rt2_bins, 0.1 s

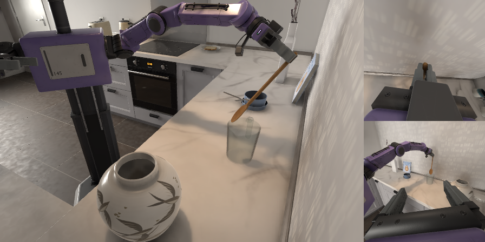R 397 -81 1289, 21 97 -7, 96 -20 21, 94. L 692 702 1313, 81 36 -46, 52 -79 32, 11. Camera 1238 206 1509, -81 24 -53, 29 96 -2

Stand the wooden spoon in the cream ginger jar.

0 128 128 128 128 128 128 0 133 110 134 133 125 123 255
